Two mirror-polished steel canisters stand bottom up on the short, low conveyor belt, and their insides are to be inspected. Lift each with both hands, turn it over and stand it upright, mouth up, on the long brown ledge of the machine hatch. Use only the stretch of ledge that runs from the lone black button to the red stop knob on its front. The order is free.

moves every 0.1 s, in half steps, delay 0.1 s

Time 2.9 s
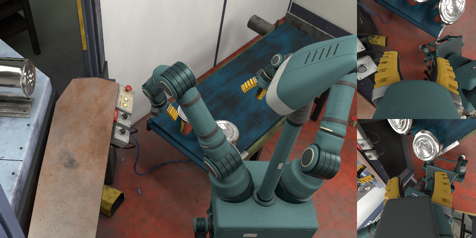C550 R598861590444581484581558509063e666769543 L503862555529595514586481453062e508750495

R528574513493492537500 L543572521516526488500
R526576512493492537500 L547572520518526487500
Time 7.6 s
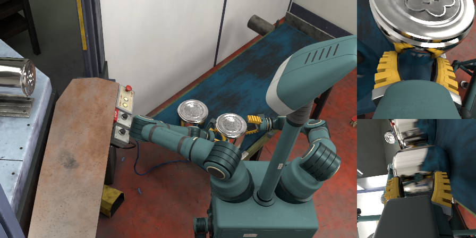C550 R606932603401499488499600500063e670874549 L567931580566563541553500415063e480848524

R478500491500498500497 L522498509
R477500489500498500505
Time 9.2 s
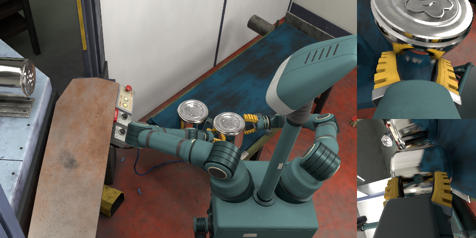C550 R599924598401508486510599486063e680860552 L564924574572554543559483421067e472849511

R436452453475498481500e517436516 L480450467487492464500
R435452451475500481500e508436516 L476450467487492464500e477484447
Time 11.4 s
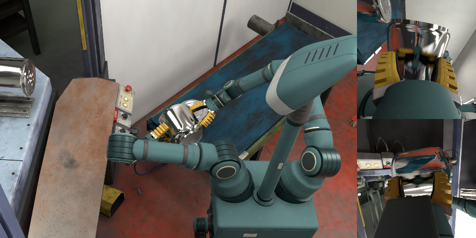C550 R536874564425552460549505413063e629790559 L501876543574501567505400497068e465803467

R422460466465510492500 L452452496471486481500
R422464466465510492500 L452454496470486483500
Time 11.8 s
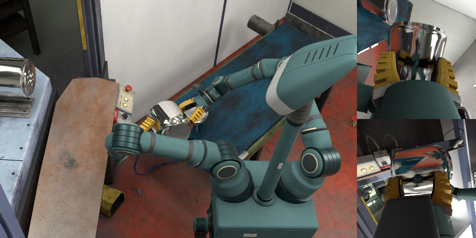C550 R522865560425545451543477413063e616789555 L485866539566511574492403522068e472785466

R422466466464514495500 L452458496469486486500
R422464466464514495500 L450456497468488489500
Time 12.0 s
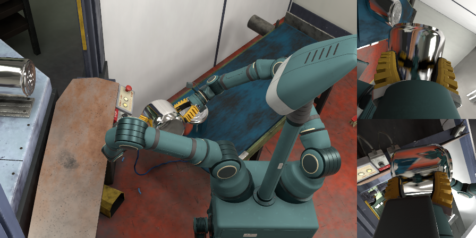C550 R517862558425542449540467414063e614790554 L480863538564517575488406531068e474782467

R422468466465514497500 L451456499469488490500
R422468466465514497500 L451458499468488493500
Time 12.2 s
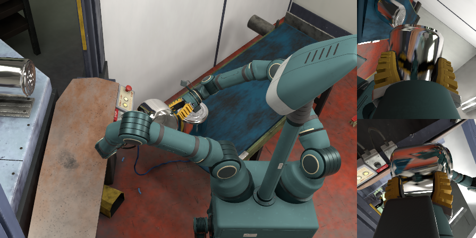C550 R510859556423536447535455418063e610791553 L473859536561524576483411542068e477776468

R422470466464514499500 L453460498468488493500
R420472467464514499500 L452464496466488494500
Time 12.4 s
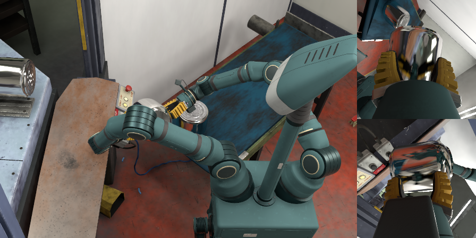C550 R504855553421530447531444423063e607793552 L466855535558534575481417552068e480772470

R422474466466514498500 L452468496467488496500
R421478464468516498500 L450470497468488498500
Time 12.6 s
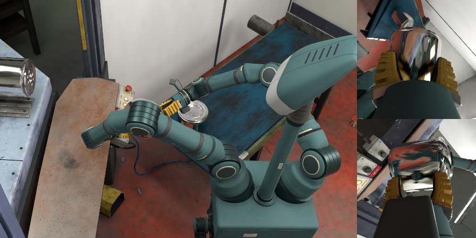C550 R495852551418521447526432432063e602796552 L457851533554545571477427564068e483767472

R418482464466516498500 L447474496467488500500
R417486466466518498500 L448480498467488500500
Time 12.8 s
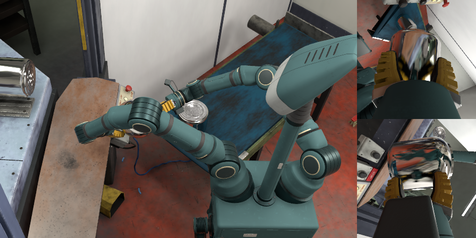C550 R489850549415515450522424439063e598799551 L450848531551554567474436572068e484767474

R417488466466518498500 L448484498468488502500
R417492464468518498500 L447490496468488502500
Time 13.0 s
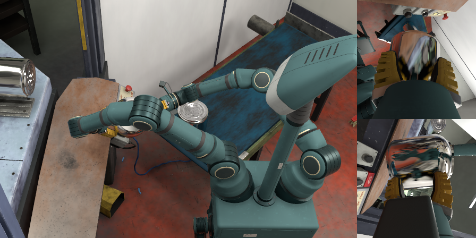C550 R483849547412510453520418446063e596801550 L445847530549561562473443578068e484767475

R414496463468520498500 L446494493469488504500
R415500465469520499500 L446500493469488504500
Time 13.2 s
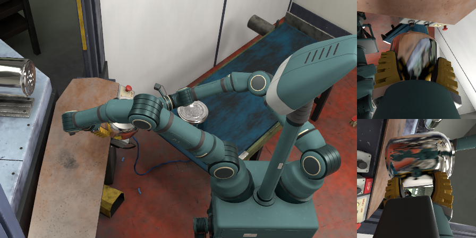C550 R476848545410505458516412455063e593805549 L438846528545570556471453583068e483768476

R416504467471520499500 L448504494469488504500
R412506469471522499500 L446510493468488507500
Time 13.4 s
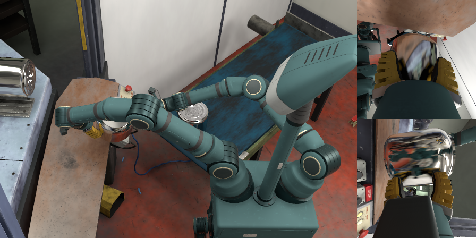C550 R469849543407501464512407465063e589810547 L430846526541577548468463587068e482770478

R409512468471526499500 L444518489468488507500
R409520468471526496500 L444528489468488507500
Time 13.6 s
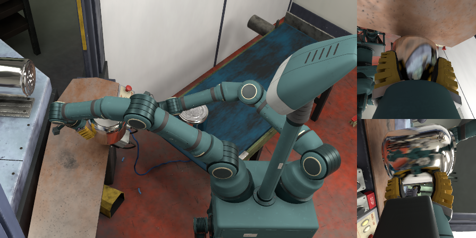C550 R461850541404498471509404474063e584815545 L422846524537584540465473590068e479773481

R412526469473526495500 L445532491469490508500
R418528468476524496500 L449536491471492509500
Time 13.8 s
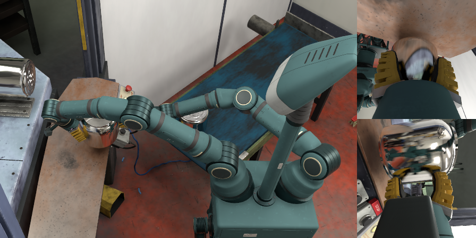C550 R453852539402497481506401484063e579822541 L415849521533589531462483591068e476779484

R429528472480520496500 L462536494477492507500
R441522475485516496500 L474530497482494504500
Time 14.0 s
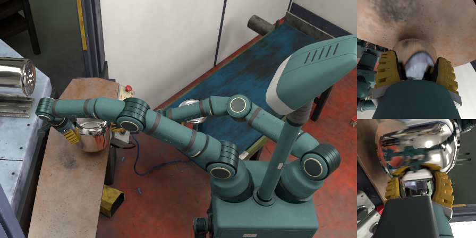C550 R446856537401498490503400492063e574828535 L407852519528594521459492591068e473785487

R456514477491510495500 L486524502487496502490
R469504482496506497500 L499516507494500501500
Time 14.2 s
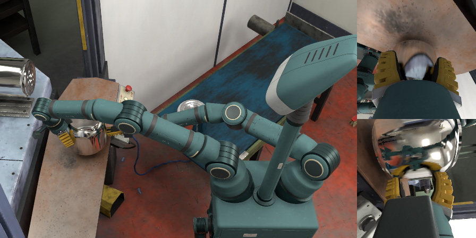C550 R441860536400499496501400498063e570832530 L403855517526595515456498590069e470791489

hold
hold
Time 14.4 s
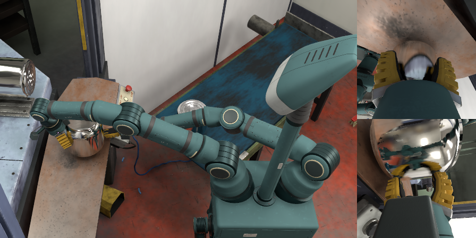C550 R439861535400500499500400500062e568834527 L401856516525596512455500590069e469794490

hold
hold
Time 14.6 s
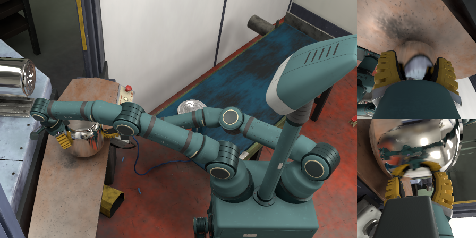C550 R439861535400500499500400500062e568834527 L401857516524596512455500589068e469794490

hold
L515504513
R485496483 L515508513
R485502483 L515514513
